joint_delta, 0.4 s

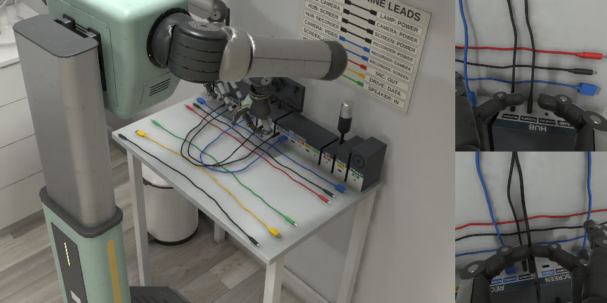R joints 74 22 -105 92 -61 -19 72, 500 -46 72, 10 11 -99, 8 99 12, 0, tips 0 -10 129, 23 78 145, 0 7 131, -23 77 145. L joints 77 29 -108 75 -61 1 42, 558 177 59, -4 -9 -99, 8 99 -10, 15, tips 0 17 129, 23 -96 135, 0 -15 131, -23 -104 127. Torso joints 864. Base. Camera -668 -1021 1156, 58 54 -61, 70 -72 2

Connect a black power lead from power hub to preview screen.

R509384479297476669445500t500506497i500500500m500489493r500501500 L494601541653474407710499t500499500i500496497m500500500r500501502 T501 B500500500
